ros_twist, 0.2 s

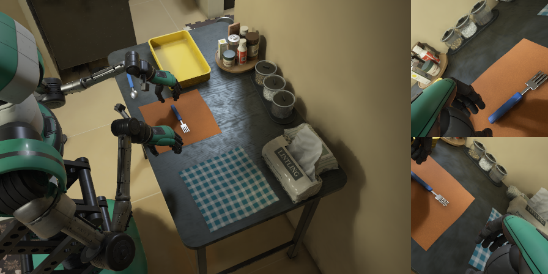R 405 -25 110, 0 0 -100, 99 15 0, 42, tips 15 18 124, 21 75 125, 4 76 125, -12 76 122, -28 78 109. L 502 234 59, 0 0 -100, -100 8 0, 31, tips 15 -24 124, 21 -70 125, 4 -70 126, -12 -70 122, -27 -72 109. Base. Camera 278 -775 1127, 21 58 -79, 93 -37 -2

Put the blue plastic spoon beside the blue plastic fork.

right_twist: {linear: {x: 0.000, y: 0.000, z: 0.000}, angular: {x: 0.00, y: 0.00, z: 0.00}}
right_gripper: {position: 0.042}
right_thumb: {thumb_x: 0.000, thumb_y: 0.000, thumb_z: 0.000}
right_index: {index_x: 0.000, index_y: 0.000, index_z: 0.000}
right_middle: {middle_x: 0.000, middle_y: 0.000, middle_z: 0.000}
right_ring: {ring_x: 0.000, ring_y: 0.000, ring_z: 0.000}
right_little: {little_x: 0.000, little_y: 0.000, little_z: 0.000}
left_twist: {linear: {x: -0.092, y: 0.209, z: 0.004}, angular: {x: 0.01, y: -0.02, z: 0.05}}
left_gripper: {position: 0.031}
left_thumb: {thumb_x: 0.000, thumb_y: 0.000, thumb_z: 0.000}
left_index: {index_x: 0.000, index_y: 0.000, index_z: 0.000}
left_middle: {middle_x: 0.000, middle_y: 0.000, middle_z: 0.000}
left_ring: {ring_x: 0.000, ring_y: 0.000, ring_z: 0.000}
left_little: {little_x: 0.000, little_y: 0.000, little_z: 0.000}
cmd_vel: {linear: {x: 0.000, y: 0.000}, angular: {z: 0.00}}
